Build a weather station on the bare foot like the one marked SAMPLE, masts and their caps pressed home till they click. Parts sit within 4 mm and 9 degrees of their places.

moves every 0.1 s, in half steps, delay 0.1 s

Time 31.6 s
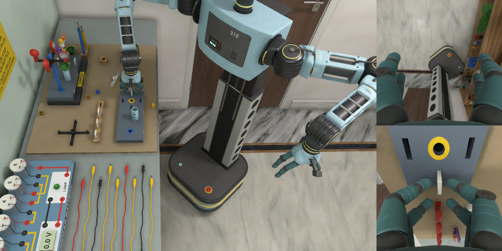C552 R456768511496598521400497493022t519481631i519519631m481519631r481481631e452674564 L610724384500600500400500491112t519566631i519434631m481434631r481566631e665659436

R495458497
R486448486
R463452465
R438464442500500498500
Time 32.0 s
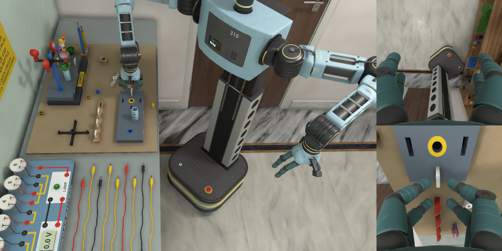C552 R455762510496598521400497493022t519481631i519519631m481519631r481481631e452673566 L610723384500600500400500491112t519566631i519434631m481434631r481566631e665659436

R416478421
R405490408500500498500e475494407
R402496406500500498500e478494398
R407498410
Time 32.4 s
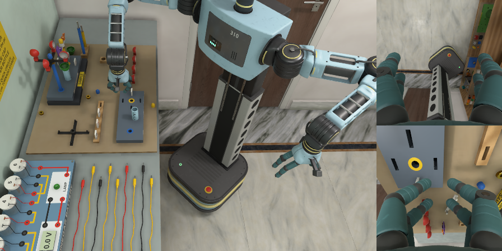C552 R443757499497598521400499493022t519481631i519519631m481519631r481481631e449672556 L610723384500600500400500491112t519566631i519434631m481434631r481566631e665659436

R414502419
R426506431498500500500
R442516447
R461524463
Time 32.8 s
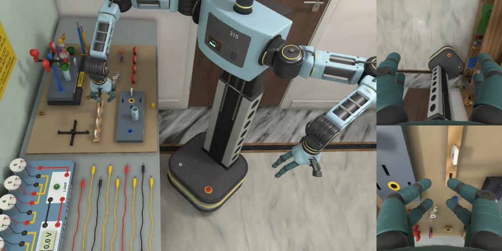C552 R428758484499598522400500494022t519481631i519519631m481519631r481481631e447672540 L610724384500600500400500491112t519566631i519434631m481434631r481566631e665660437

R477524479
hold
R496508499
hold
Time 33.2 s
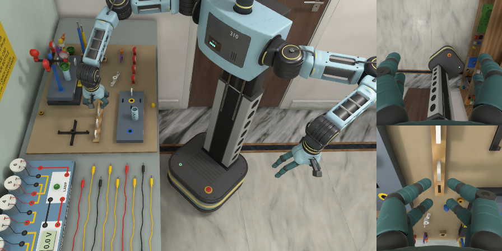C552 R423761479499598521400500494022t519481631i519519631m481519631r481481631e447675533 L610724384500600500400500491112t519566631i519434631m481434631r481566631e665660437

hold
hold
R503518504
R503534506
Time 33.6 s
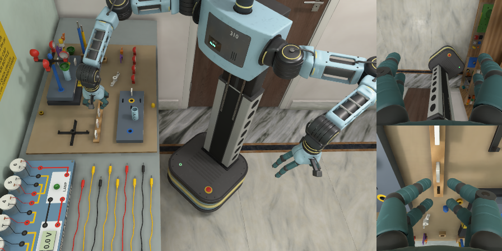C552 R423762479498598521400500494022t519481631i519519631m481519631r481481631e448675533 L610724384500600500400500491112t519566631i519434631m481434631r481566631e665660437

R503542508
R503536506
R503522504
hold
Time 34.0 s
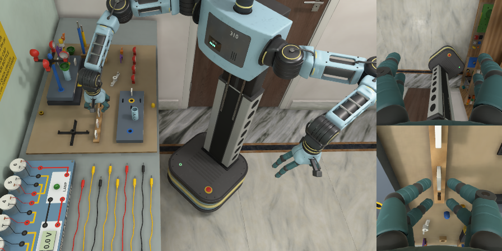C552 R423768480498598521400500494022t519481631i519519631m481519631r481481631e448678531 L610724384500600500400500491112t519566631i519434631m481434631r481566631e665660437

hold
hold
R500500502t500505500i500495500m500495500r500505500
hold
Rt500505500i500495500r500505500
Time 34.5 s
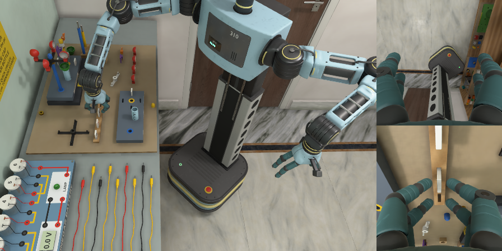C552 R423769480498598521400500494018t519483631i519517631m481517631r481483631e448679531 L610724384500600500400500491112t519566631i519434631m481434631r481566631e665660437

Rt500505500i500495500m500495500r500505500
Rt500505500i500495500m500495500r500505500
R502500502500500498500t500505500i500495500m500495500r500505500
Rt500505500i500495500m500495500r500505500
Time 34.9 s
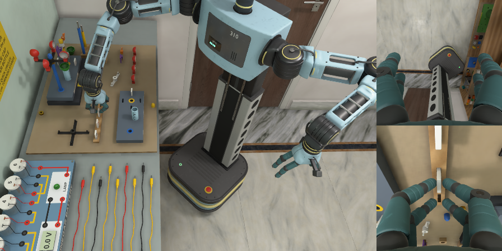C552 R423769480498598521400500494006t519490631i519512631m481512631r481489631e448679531 L610724384500600500400500491112t519566631i519434631m481434631r481566631e665660437

Rt500503500i500497500m500495500r500505500
Rt500500499i500500499m500495500r500505500
Rt500504499i500495498m500497499r500503499
Rt500509496i500486494m500490495r500511494
Rt500514493i500478489m500482489r500518489
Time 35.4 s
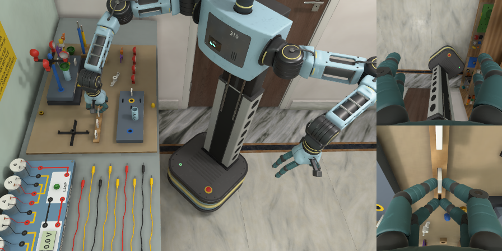C552 R423769479499598521400501494003t519491631i519511631m481507631r481494632e448679531 L610724384500600500400500491112t519566631i519434631m481434631r481566631e665660437

R500496502t500515492i500476487m500480488r500520487
R500484502r500520488
R503470504
R513456508r500519489
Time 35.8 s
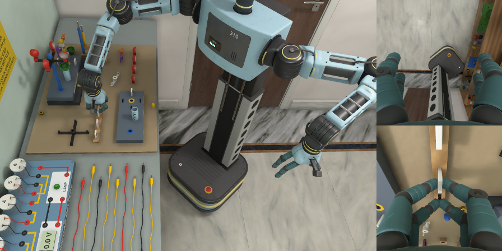C552 R423768479499598521400501494000t519493631i519509631m481506630r481495630e448679531 L610724384500600500400500491112t519566631i519434631m481434631r481566631e665660437

R528448516
R555452531
R581460543
R600472551
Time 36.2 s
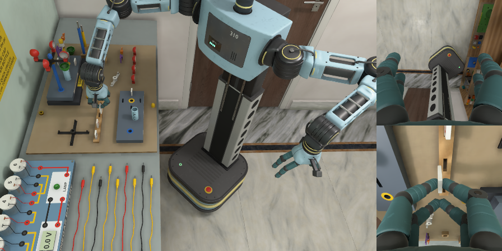C552 R427761481499598521400500493000t519493631i519509631m481506630r481495630e447674537 L610724384500600500400500491112t519566631i519434631m481434631r481566631e665660437

R609478556e502480562
R613482557
R613484557
R606488554
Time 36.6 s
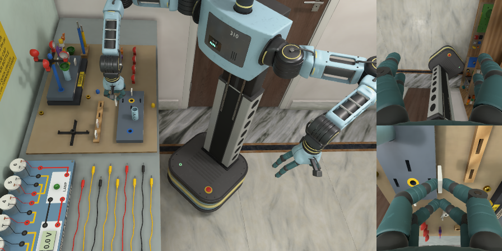C552 R444756490498598520400500493000t519493631i519509631m481506630r481495630e447671548 L610723384500600500400500491112t519566631i519434631m481434631r481566631e665659437

R600492549
R585504543
R567516535
R544526524
